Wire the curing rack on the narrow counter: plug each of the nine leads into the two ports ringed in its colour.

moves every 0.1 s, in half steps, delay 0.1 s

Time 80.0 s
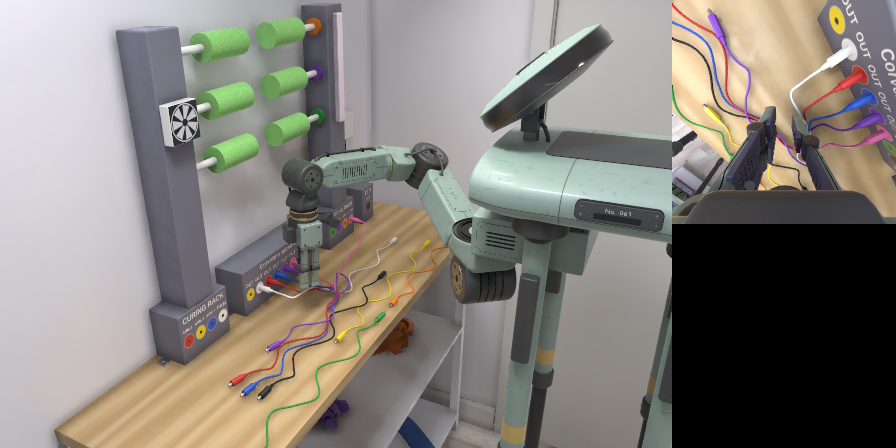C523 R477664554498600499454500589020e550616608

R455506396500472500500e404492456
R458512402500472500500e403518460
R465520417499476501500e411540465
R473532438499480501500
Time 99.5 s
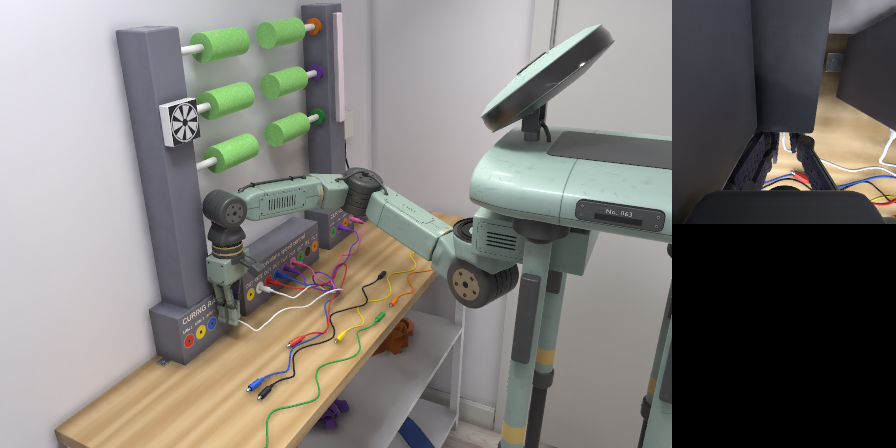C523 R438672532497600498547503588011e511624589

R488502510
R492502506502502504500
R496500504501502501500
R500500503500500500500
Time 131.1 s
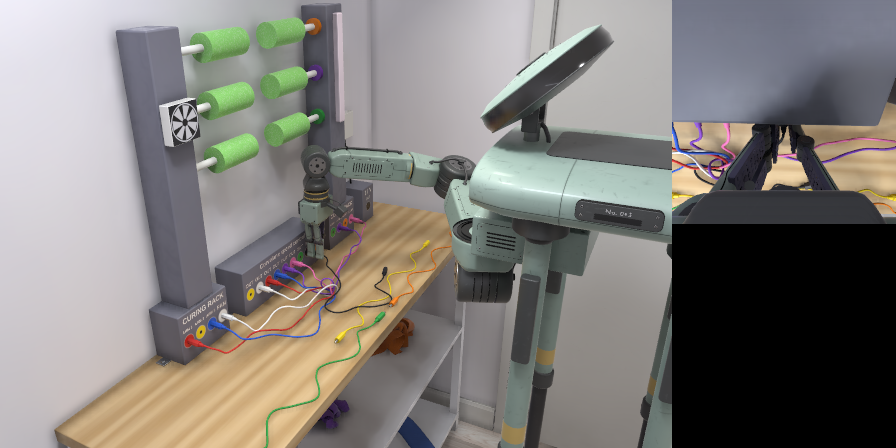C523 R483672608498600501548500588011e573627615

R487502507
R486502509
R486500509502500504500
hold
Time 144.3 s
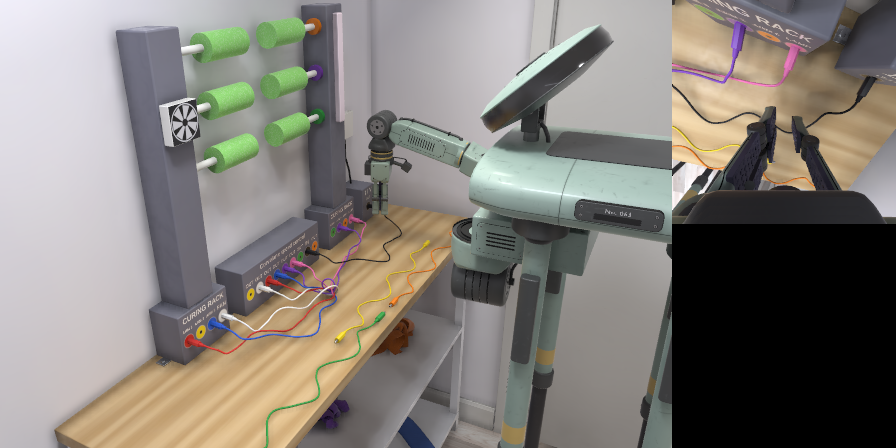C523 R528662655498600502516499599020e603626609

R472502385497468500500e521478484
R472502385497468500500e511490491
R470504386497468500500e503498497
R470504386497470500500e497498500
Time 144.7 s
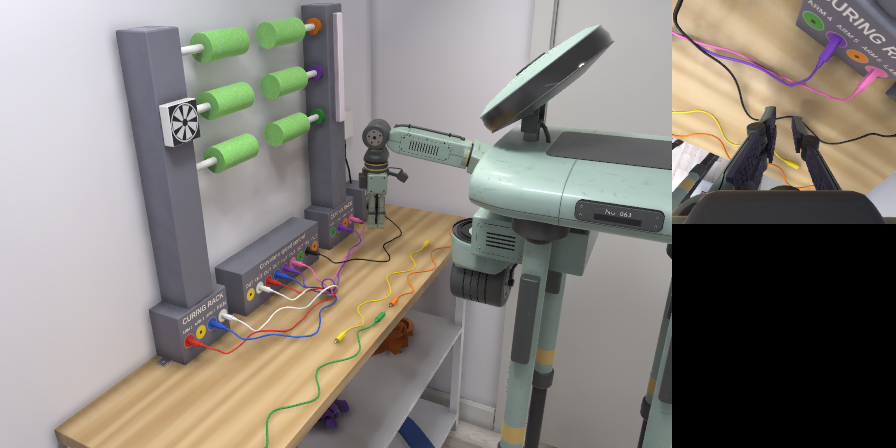C523 R523663631498600501494499600020e608622605

R472502385497468500500e490498504
R472502385497468500500e483494506
R470502386497468500500e475494509
R470502389500470500500e468492511
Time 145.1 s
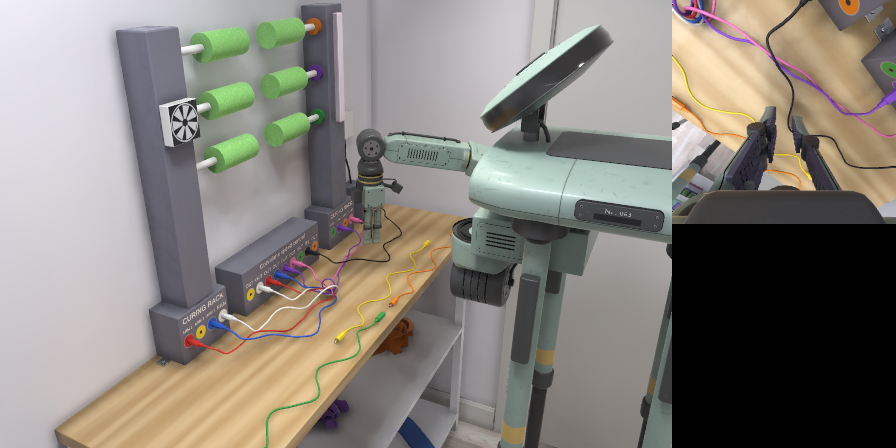C523 R517663608499600500473499596020e607621605

R472502385500468500500e458490512
R472502385497468500500e448496517
R470502383497468500500e434504523
R470502386497468500500e427496519
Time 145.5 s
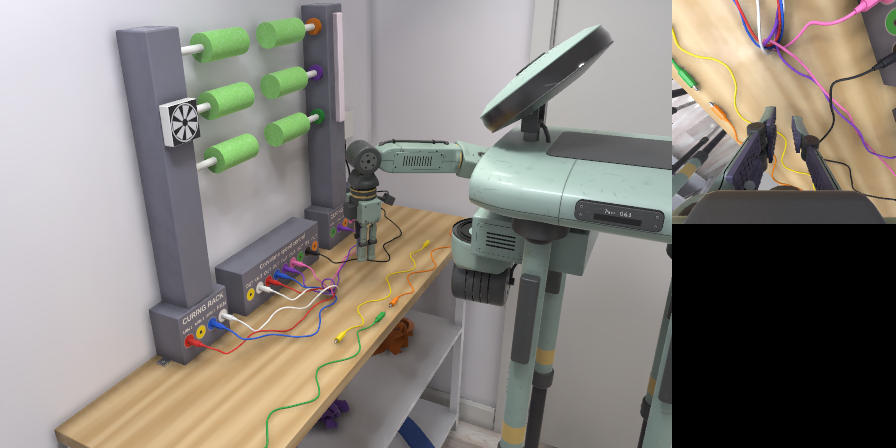C523 R512664585499600501453499588020e599619608

R472502388497470500500e420486512
R472502385497470500500e412476505
R470502383497468500500e400480504
R470502386497468500500e390488500
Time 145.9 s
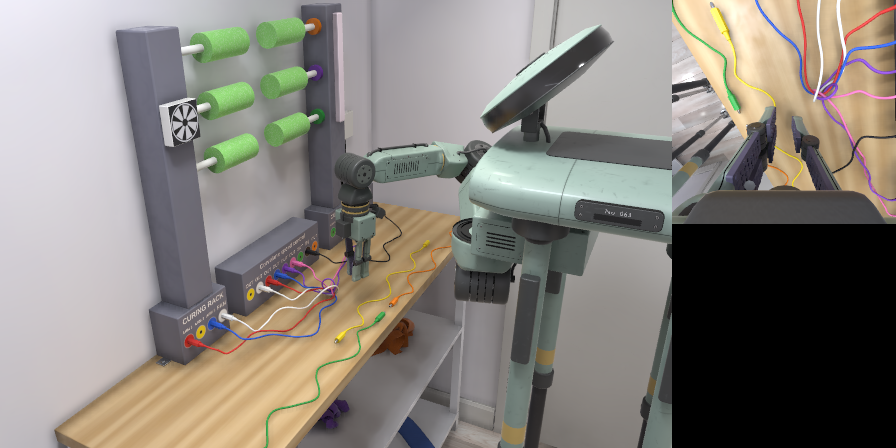C523 R506664562499600500435500576020e583616610

R472506388499468501500e374508499
R475512399499470501500e375520495
R477520411497470500500
R483530440497476500500
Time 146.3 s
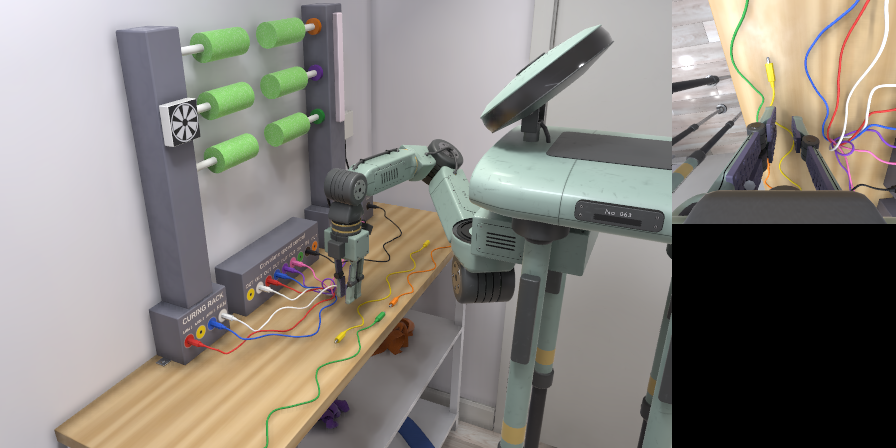C523 R501665540499600500419499559020e558615610

R492534462499484501500
R497528483499492501500
R497516494
hold
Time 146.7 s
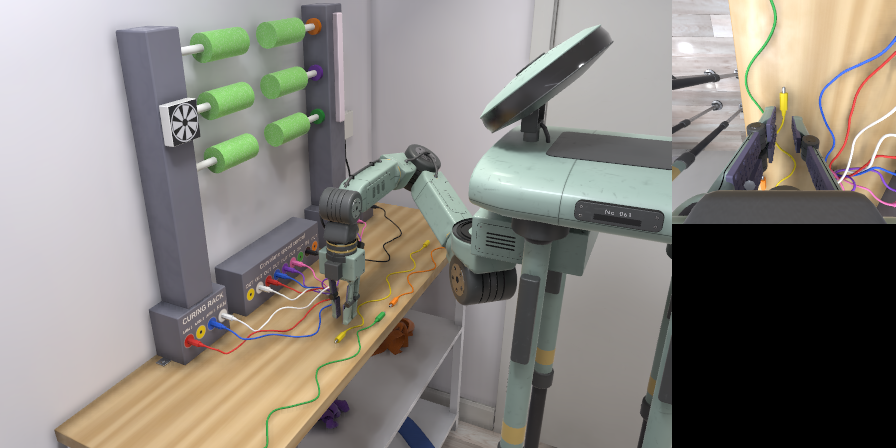C523 R499672531499600499413500549020e547617608

R500502500500500500500
hold
hold
R500516500
R500530497500502500500
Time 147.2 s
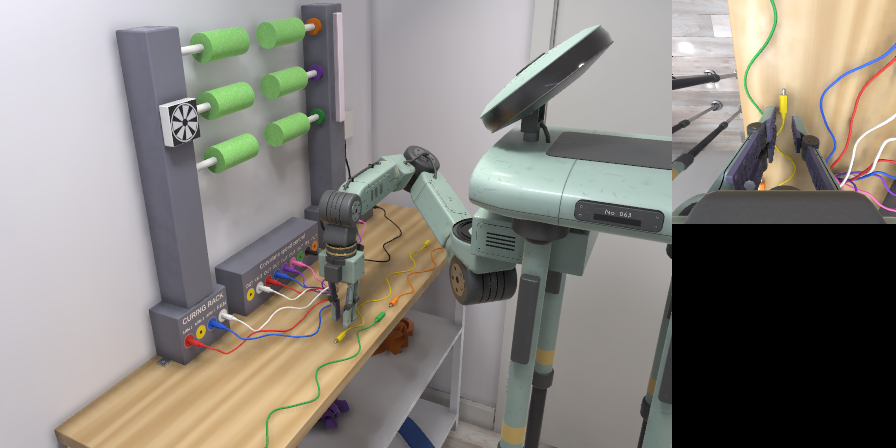C523 R499673531499600499413500549020e547618608

R500540497
R499538499e496508502
R500530500
R500520500
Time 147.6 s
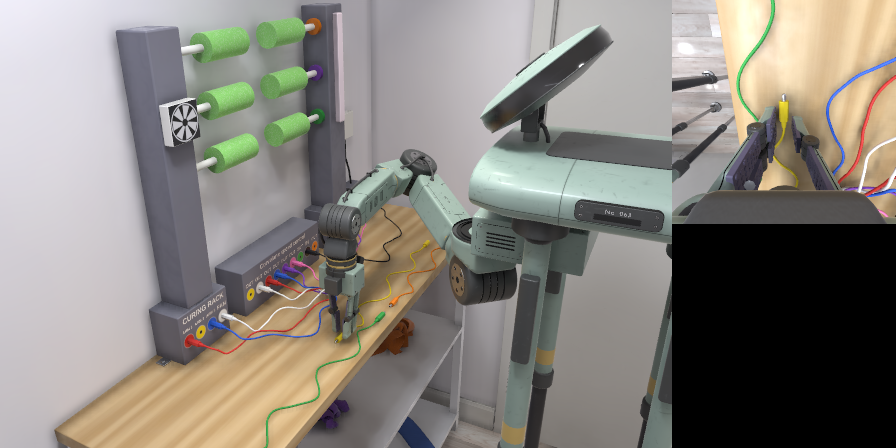C523 R499680530499600499413500549020e546620608

R500510500
R500506500
hold
R500502500500500500480
hold
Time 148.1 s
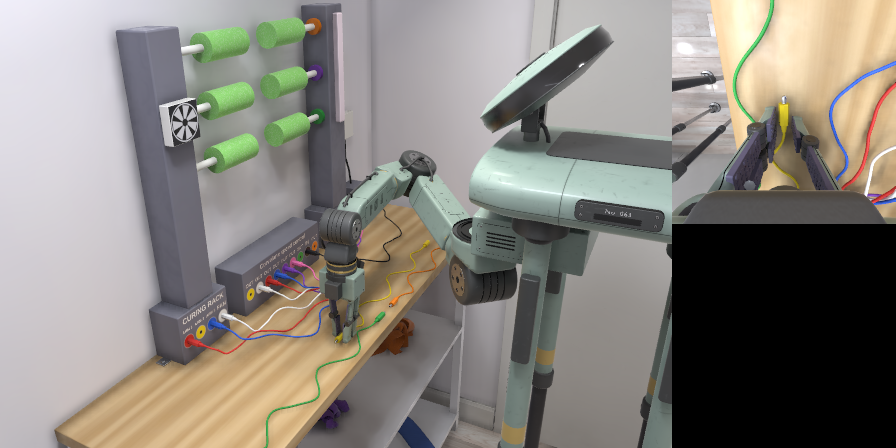C523 R499682530499600499413500549020e545621609

hold
hold
hold
hold
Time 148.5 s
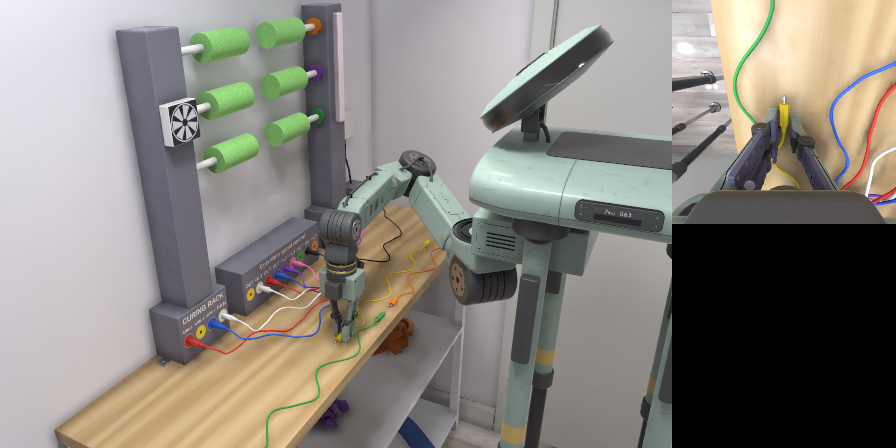C523 R499683530500600499413500549012e545621609

hold
hold
R500478500
R499452499500502500500
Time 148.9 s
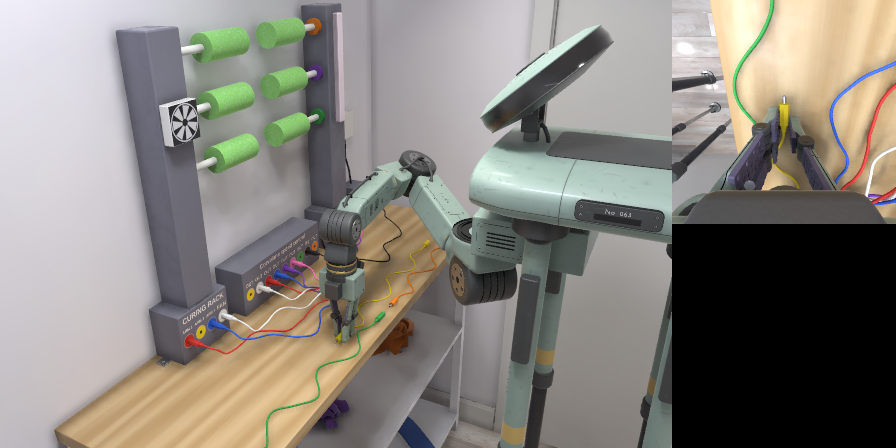C523 R499683530499600499413500549011e545621609

R491424497503512500500e491478489
R483414495506522500500e477472481
R469432489509530503500e467462471
R456456483510536504500e451466464
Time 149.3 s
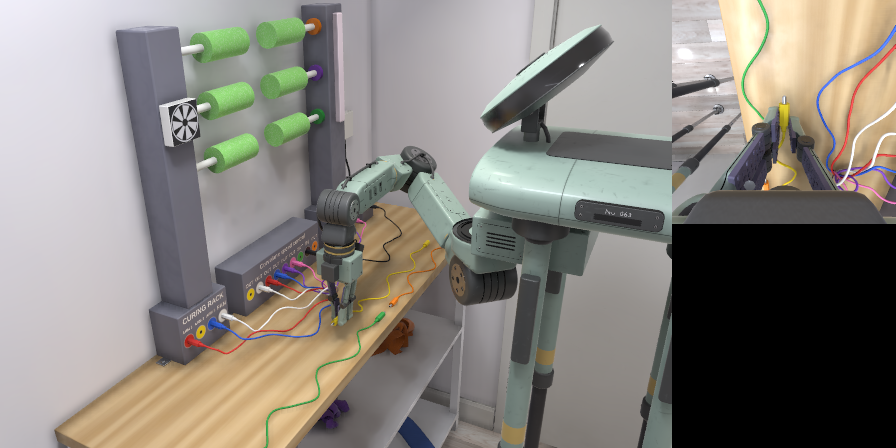C523 R497669530499600500417499556011e544617607

R446482479510538501500e435482463
R443494479510540501500e430496463
R442500480510540504500e431502462
R443502479510538504500
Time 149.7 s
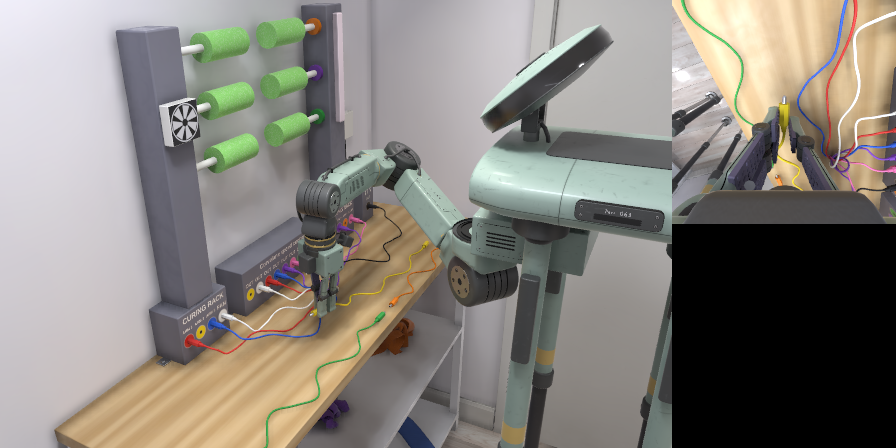C523 R487663526499600508435494575011e532613599

R441502477510538504500e447486455
R441500477510538504500e441500455
R441500477510538504500e444502455
R441500477510538504500
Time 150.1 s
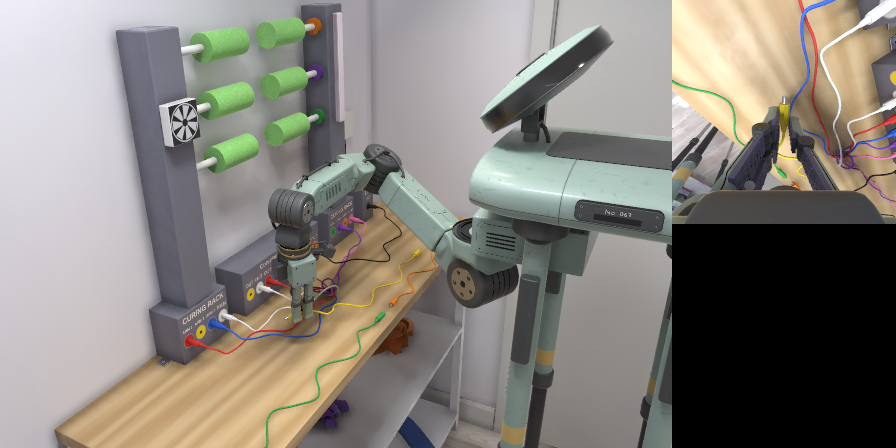C523 R475664521500599515458486590011e520612590

R443502479510538504500
R440500479510538504500
R440500479510538504500
R441500477510538504500
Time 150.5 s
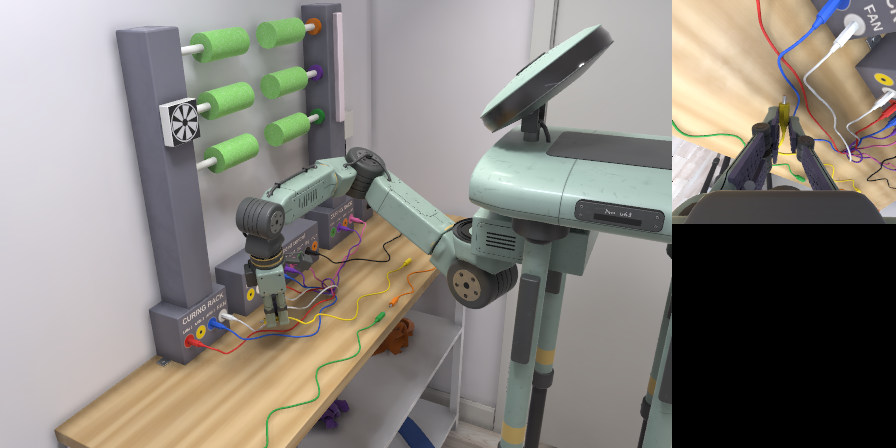C523 R463664517504598522483479596011e510610579

R444500477510538504500
R443500479510538504500
R443502479510538504500e466500437
R442502480510538504500e467502436
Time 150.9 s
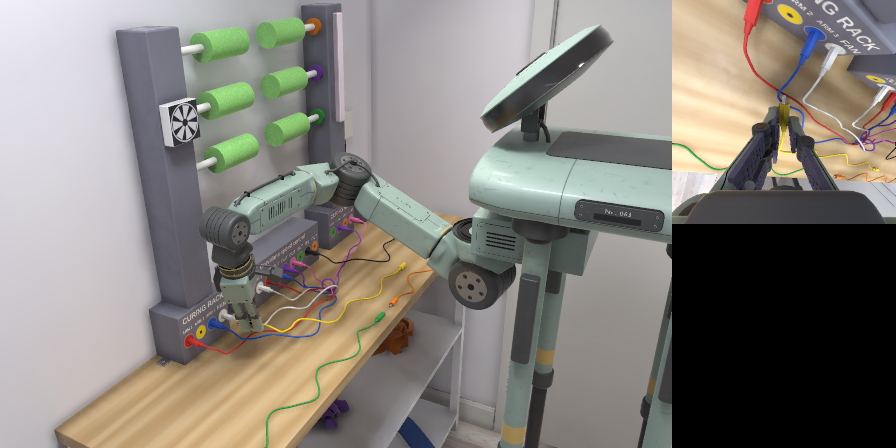C523 R451664513509596527510472595011e502609567

R442510486510538504500
R445520497509536505500
R451532511507530504500
R461534521506520503500
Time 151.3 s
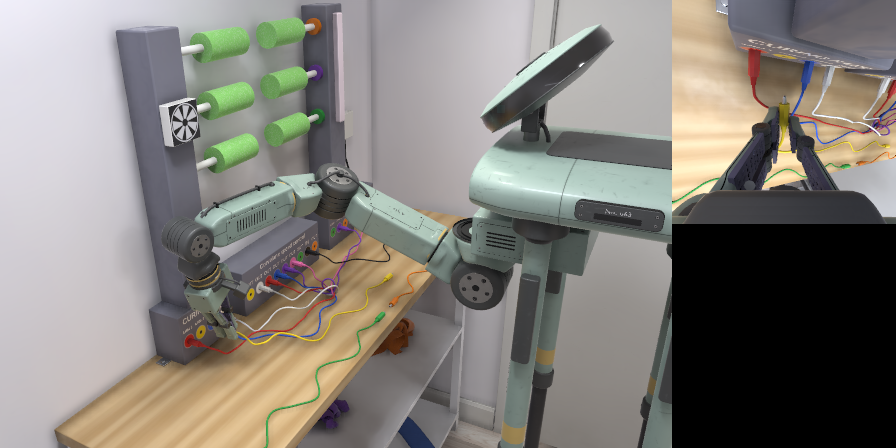C523 R439666510515594531536466587011e495612554

R472530520
R486520514501504501500
hold
hold
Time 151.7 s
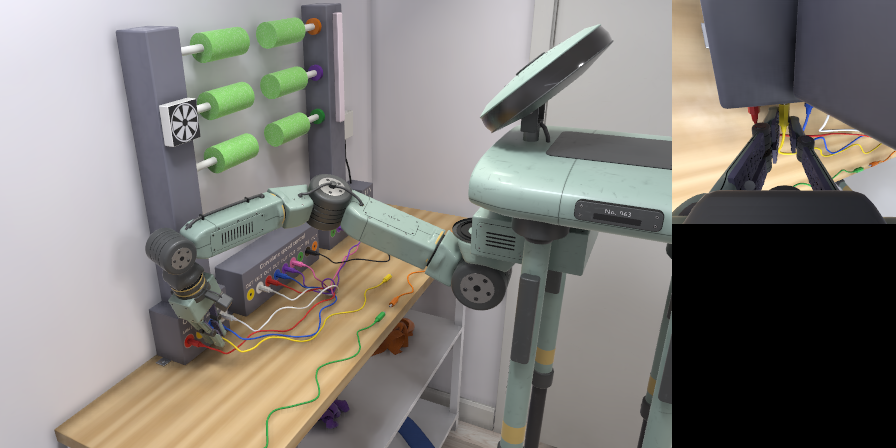C523 R433672513517593532545464582011e492616552

R500500500
hold
hold
R496500502
R492500503
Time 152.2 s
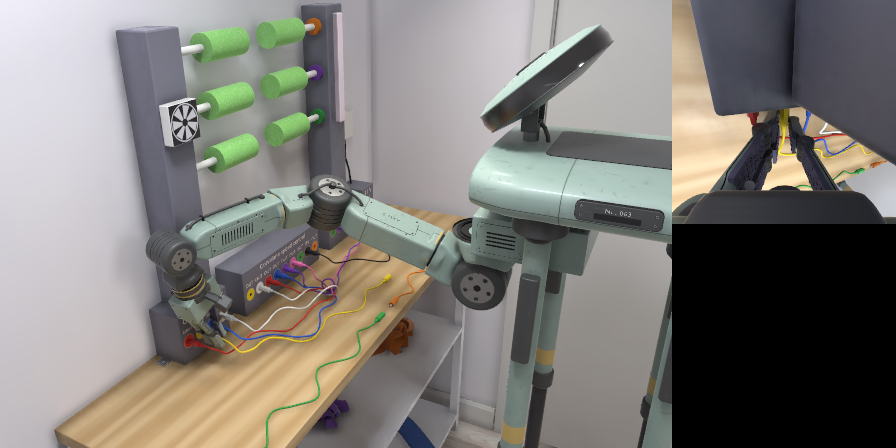C523 R433672514517593532545464582011e492616553

R489500503
R490500504
R490498504
R492500506500498503500
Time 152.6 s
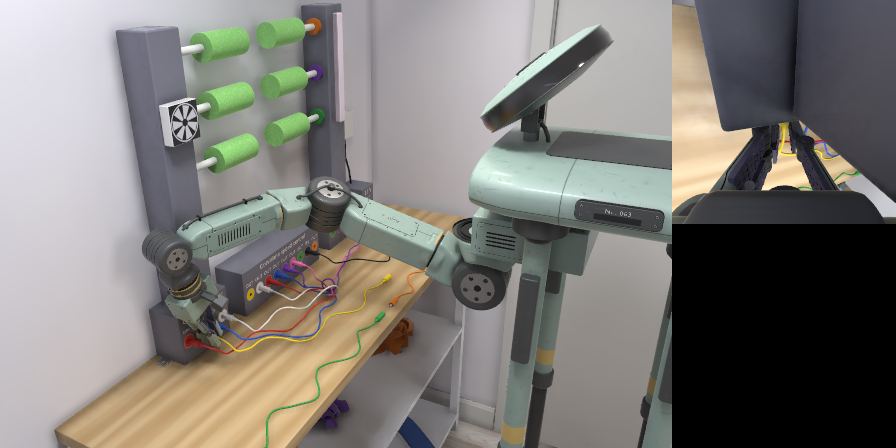C523 R431672514517593532545464582011e491617552

R492500506
R490500507e503492497
R487500507501500501500
R486502509
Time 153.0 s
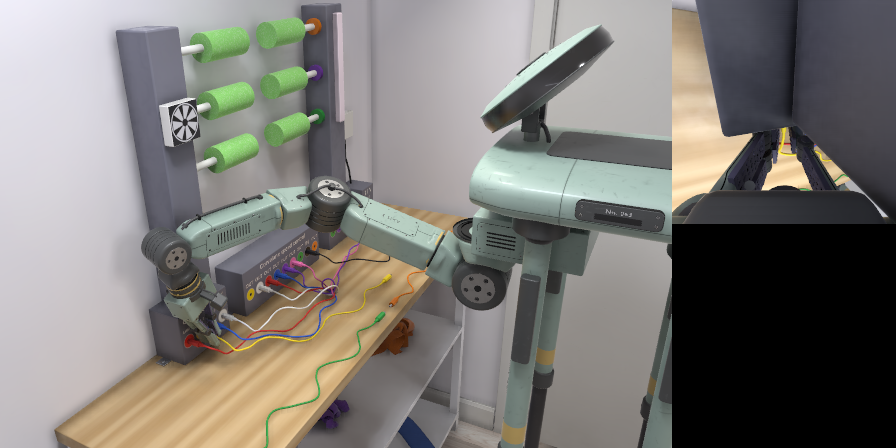C523 R430672515516593531545464582011e491617551

R483502509502500504500
R482502510503498506500
R485502510
R485502510
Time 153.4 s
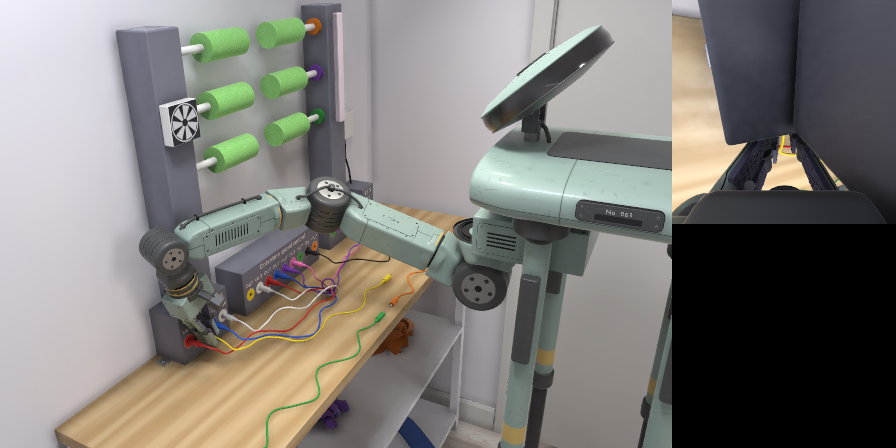C523 R429672515516593532544464582011e491617550

R487502507
R492500506500500503500
R497500503499502501500
R500500500
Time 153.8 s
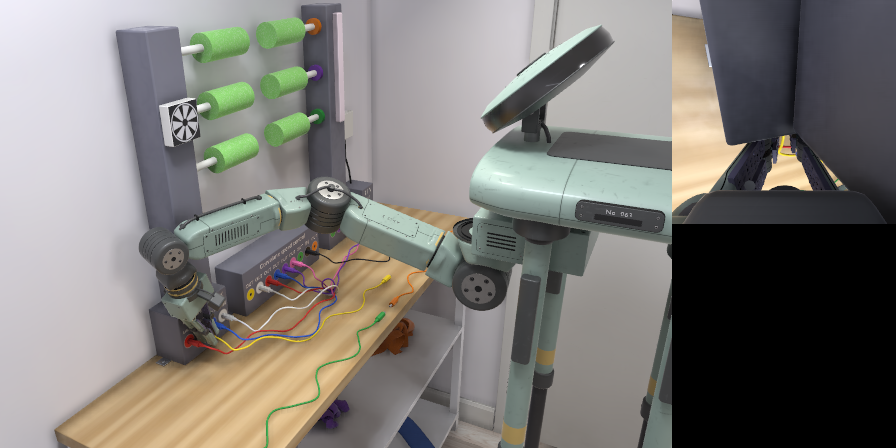C523 R429672516516593532544464582011e491617550

R503500500
R503500500500500500500
hold
hold
R503500500499502499510
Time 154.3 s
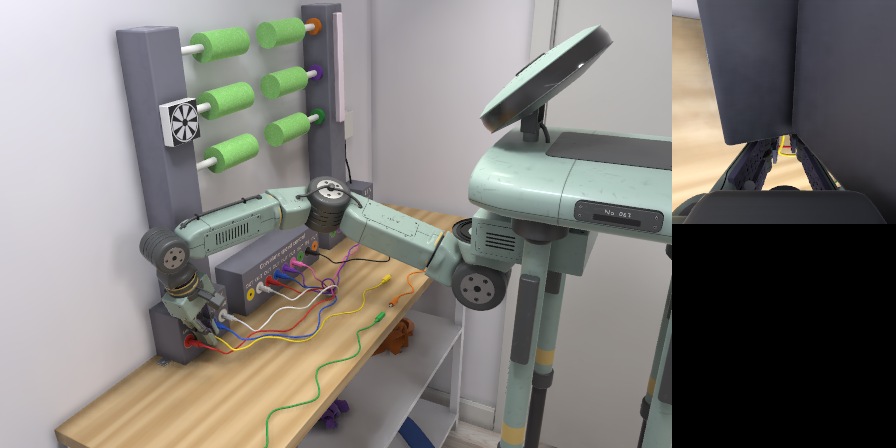C523 R429672516516594532545465582011e491617551

R503500500499502499508
hold
hold
R500498497
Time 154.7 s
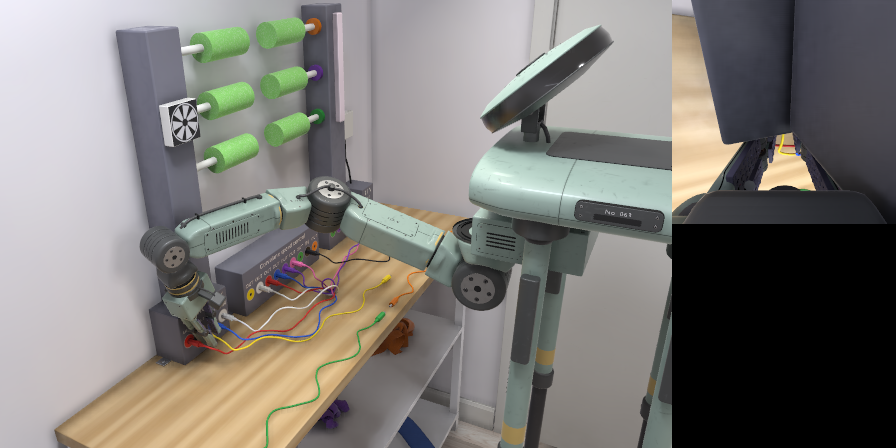C523 R429672516517594531545465582019e491617551

R508488488
R519474480501502501500
R535462478500510503500
R548460488499522504500e523464522
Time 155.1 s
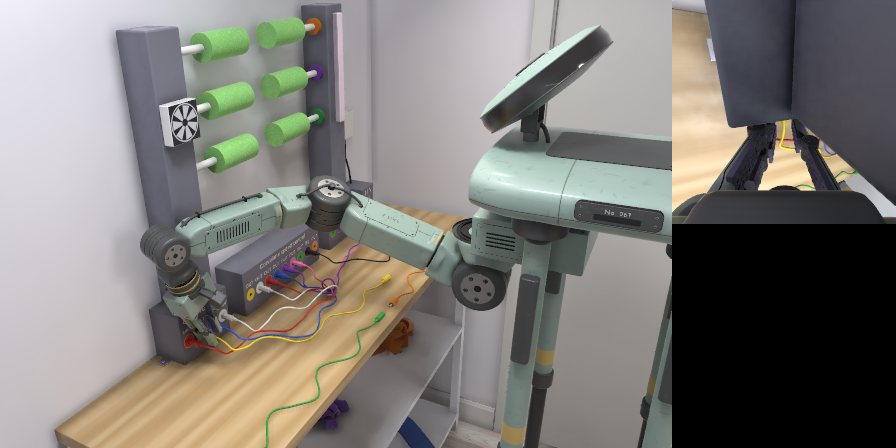C523 R431670513517594531546465582019e492616551

R561472514499532507500
R572486541497536509500
R578498560497538509500e556482595
R579498567497538509500e560494599
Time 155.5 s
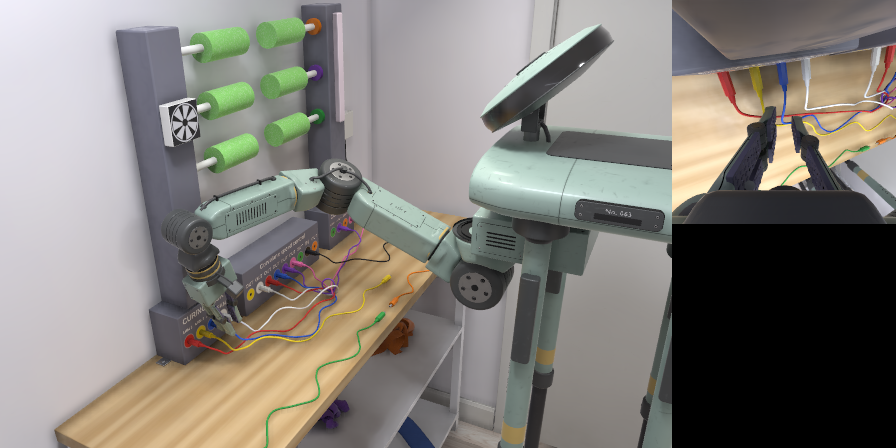C523 R443664515517595527562468572019e499608560

R581500572499540507500e567500600
R579500570497540506500e566512596
R579502570497540506500e576512592
R581502572497538509500
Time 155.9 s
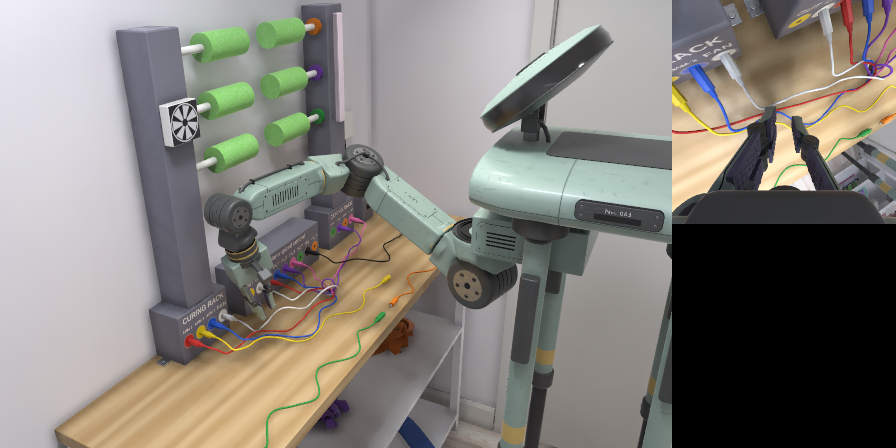C523 R459664529517596521581474553019e512608580

R579500570497538509500
R579500570499540507500e591520576
R578500569499538507500e594528570
R578502572499538507500
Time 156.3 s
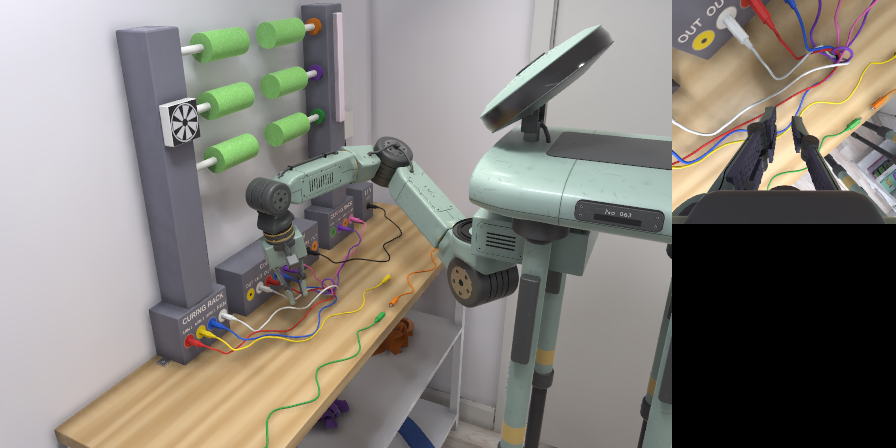C523 R475664543516598515594480529019e531609597

R579500570497538509500
R581500572497540509500
R579502570497540509500
R579502570497538506500
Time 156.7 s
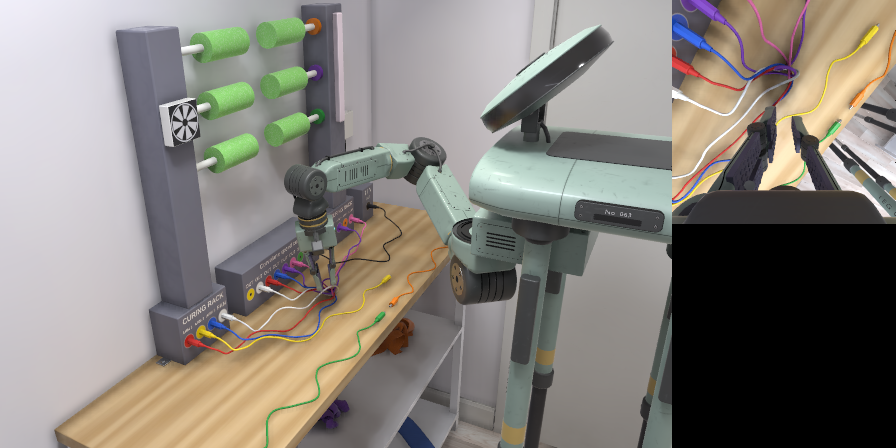C523 R491664557512599510599487504019e554613608

R578500569497536506500e630510508
R580500573499538507500e641500494
R578500569499538507500e635506485
R578502569499538507500
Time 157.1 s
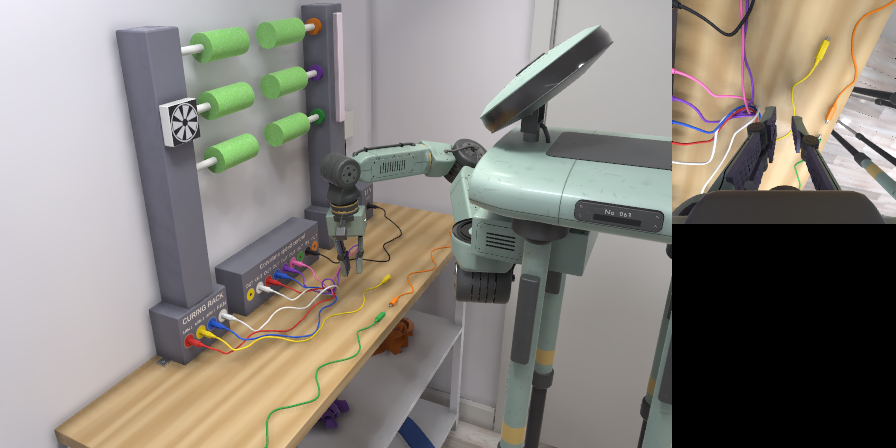C523 R507664572509600505597493477019e581615610

R569510563499538507500
R561518555500538508500
R543528539499530507500
R529532525499520504500
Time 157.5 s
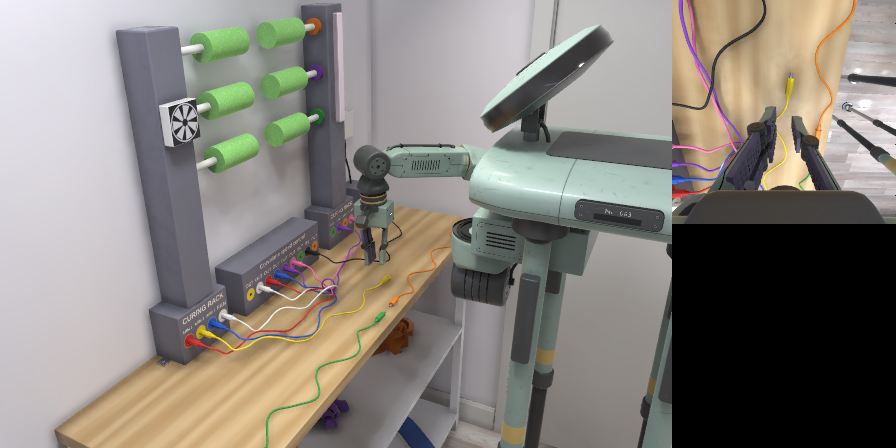C523 R522666585503600502588498452019e606621606

R512528511499510501500
R504518504
R500508500
hold
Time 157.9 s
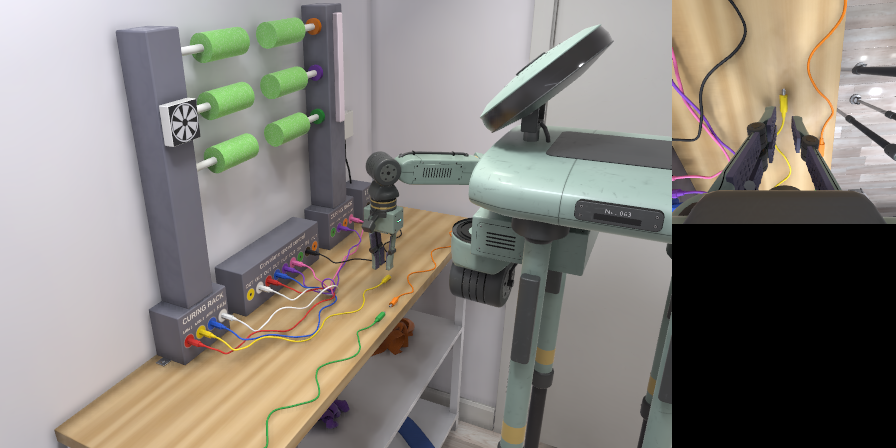C523 R526671588501600501583500444019e612626604

hold
hold
R499518501
R500538503
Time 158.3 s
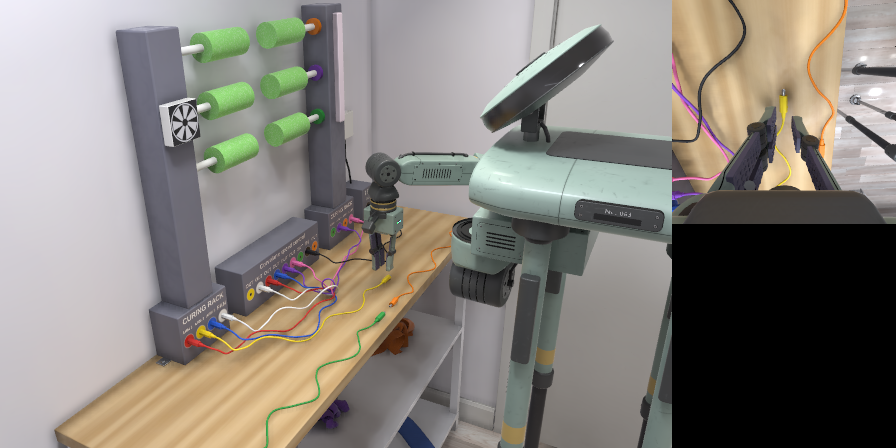C523 R525672588501600501583500444019e612626605

R500546503
R500540500
R500528500
R500520500
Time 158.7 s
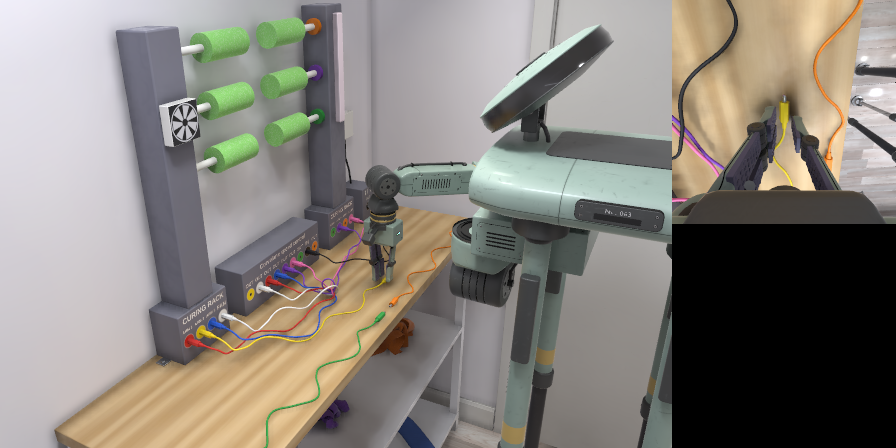C523 R525680588501600501583500444019e613630606

R500512500e501500499
Re503494497
hold
hold
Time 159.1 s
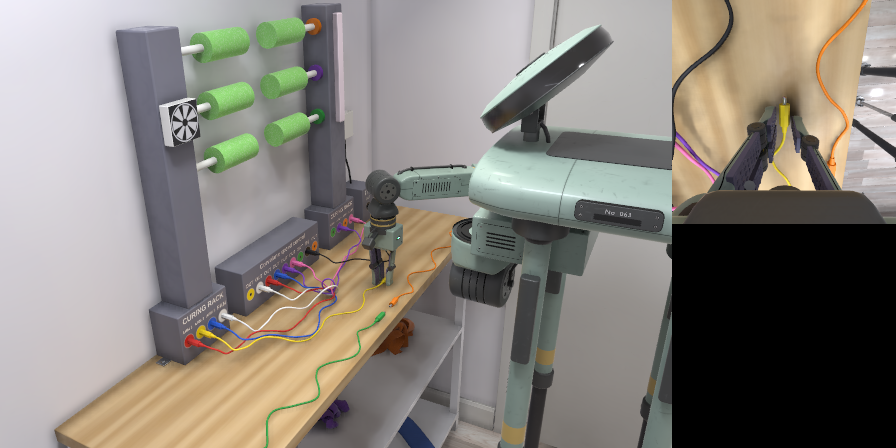C523 R525682588501600501583500444019e613630605

R500500500501500499481
hold
hold
hold
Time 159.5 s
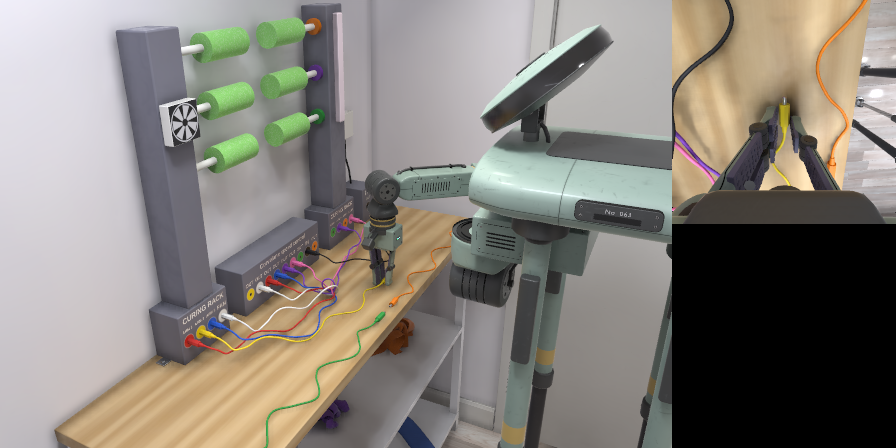C523 R525682588502600502583500444013e613630606

hold
hold
hold
hold
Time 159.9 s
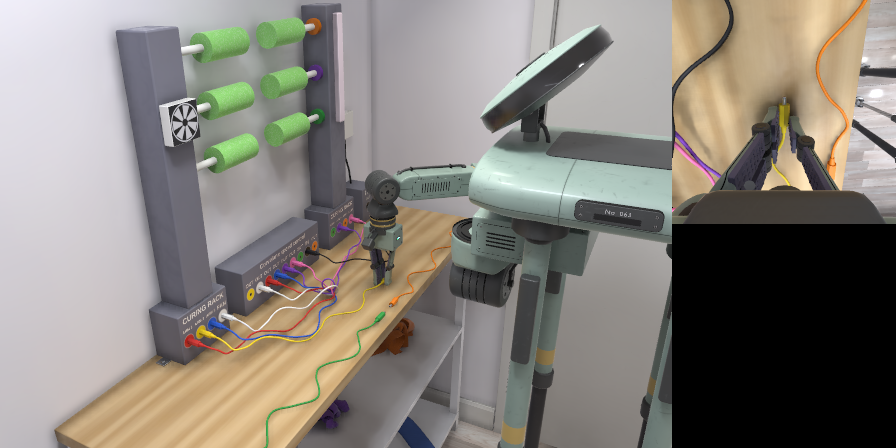C523 R525682588502600502583500444011e613630606

R500478500
R499452499500496500500
R493424496500488500500
R484416490500478500500
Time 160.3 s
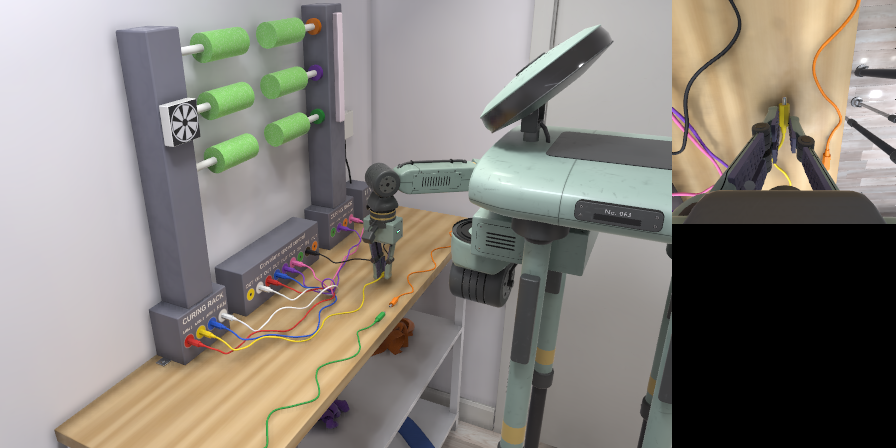C523 R525676588501600502584500445011e612628605

R468428481500468500500
R457456473500464500500
R445478467500462500500
R444494466500462500500
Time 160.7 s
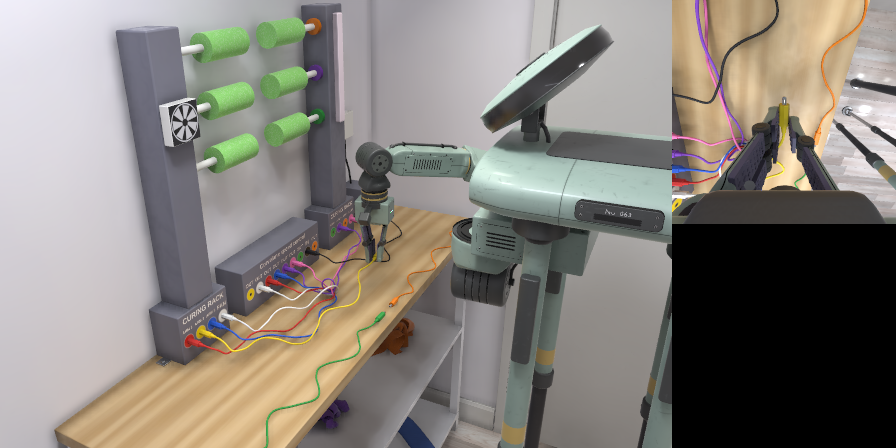C523 R519663584501600502594500465011e604623607

R443500465500460500500
R444502466500462500500e430496516
R444502466499462501500e430498513
R444500466499462501500e430498510
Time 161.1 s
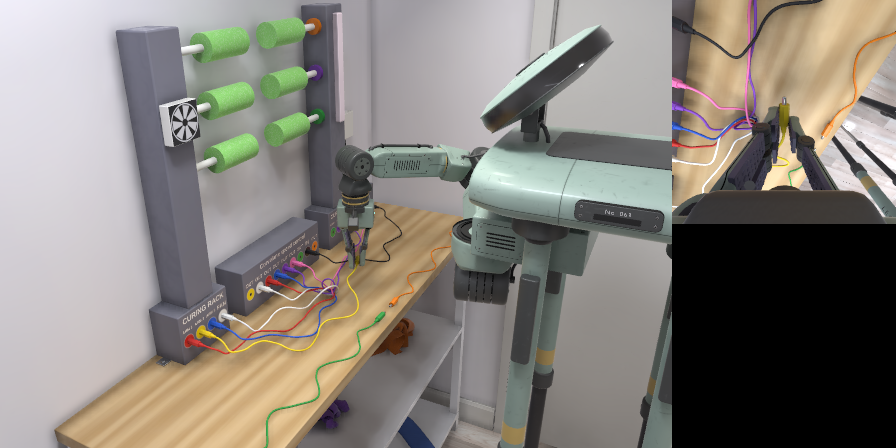C523 R507663577501600503600499491011e589621611

R444500466499462501500
R444500466500462500500
R444502466500462500500
R444500466501462501500
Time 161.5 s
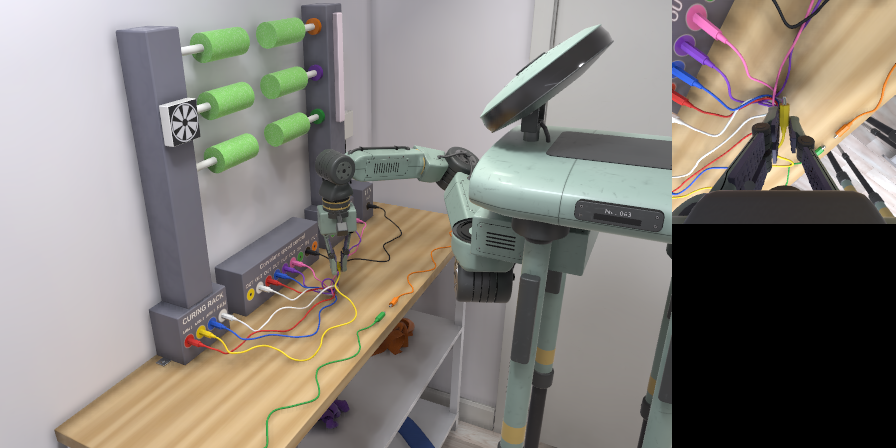C523 R496663570500600502598499519011e574621613

R444500466500462503500
R444500466499462501500
R444500466500462500500
R443500465500460500500e429500485
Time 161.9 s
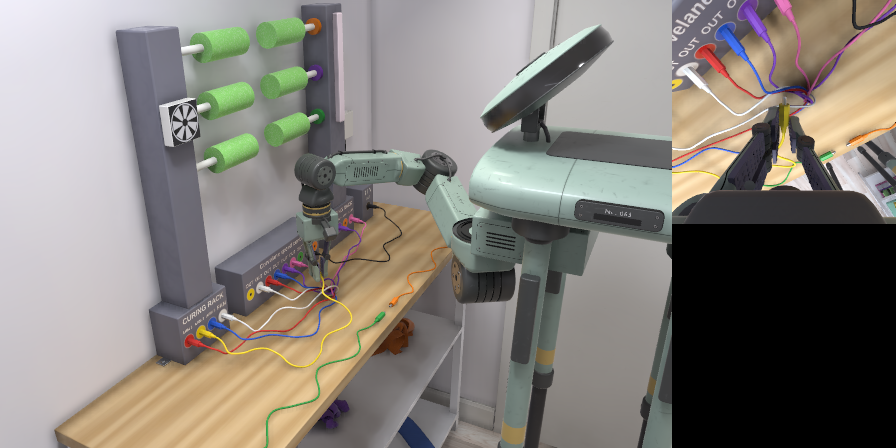C523 R484663563500600502590499544011e559622612

R443500465501460501500e435502485
R444500466500462503500e437502482
R445500467499462501500
R444502466500462500500
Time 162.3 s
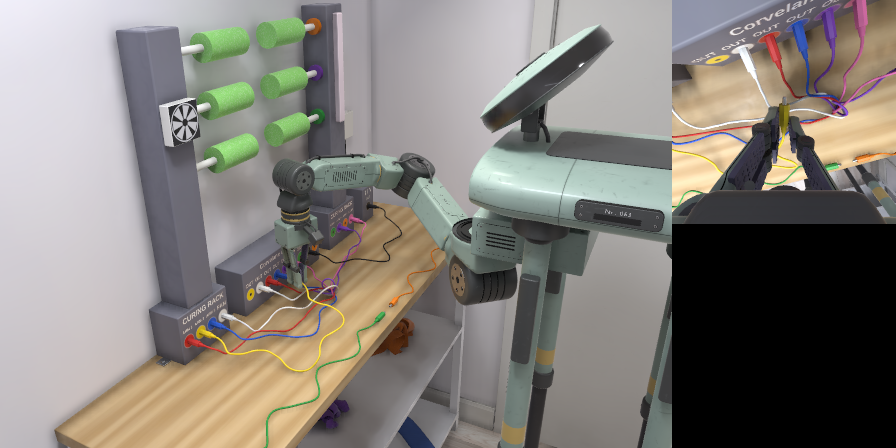C523 R473663556499600502574499567011e545623609

R441512472500462500500
R443522482501464501500
R446532496500470503500
R453536505500478503500
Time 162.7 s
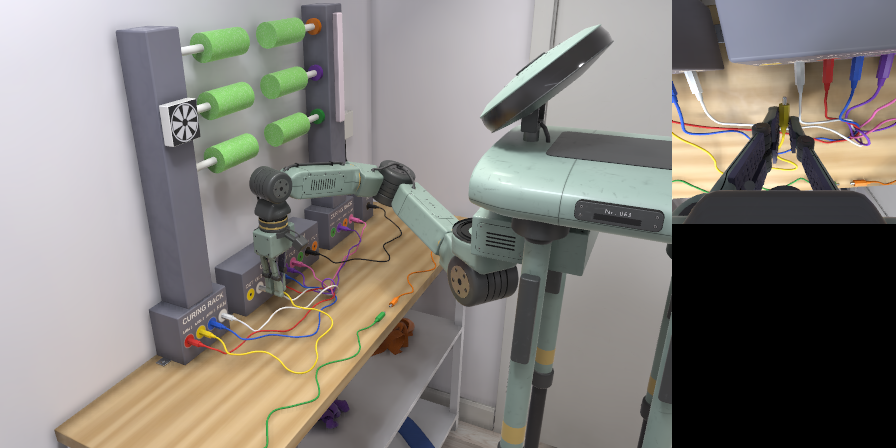C523 R461666551499600502554499584011e532625605

R468530508
R482520508500496500500
R493510504
hold
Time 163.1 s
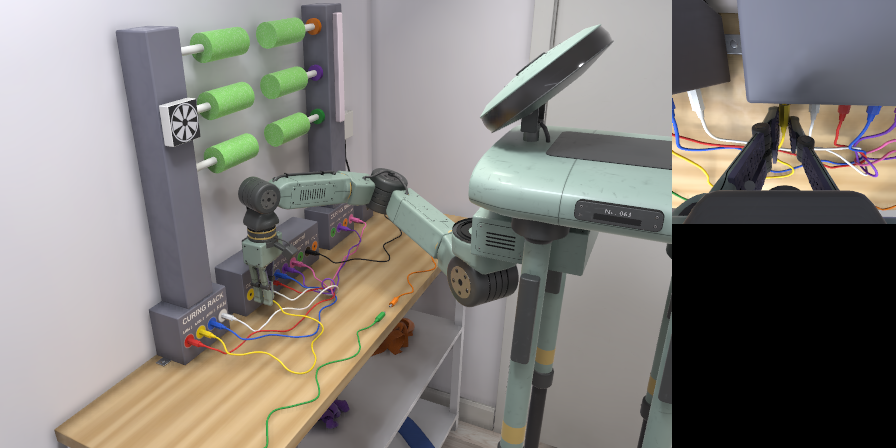C523 R455672552498600501548499588011e527630603

R500500500
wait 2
R496498502e501492499
R493496504
R492496506
